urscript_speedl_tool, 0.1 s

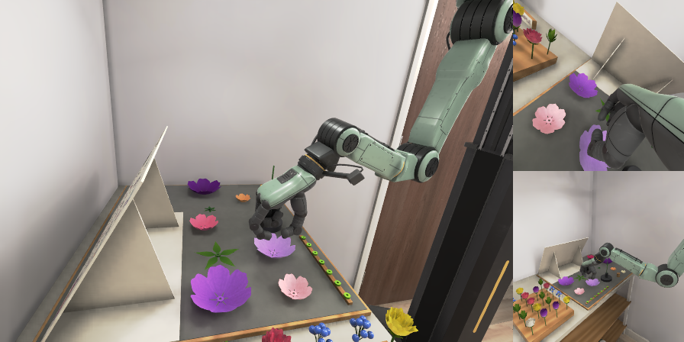R 72 310 487, 0 100 0, -97 0 -26, 10, tips 22 36 129, 24 77 131, 8 52 89, -14 48 80. Base. Camera 391, 3 31 95, 100 -9 0

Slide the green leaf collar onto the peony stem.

speedl(in_tool([0.000, 0.000, 0.000, 0.00, 0.00, 0.00]), a=5)
rq_move(233)
set_thumb([0.000, 0.000, 0.000])
set_index([0.000, 0.000, 0.000])
set_middle([0.000, 0.000, 0.000])
set_ring([0.000, 0.000, 0.000])
set_base([0.245, 0.000, 0.00])
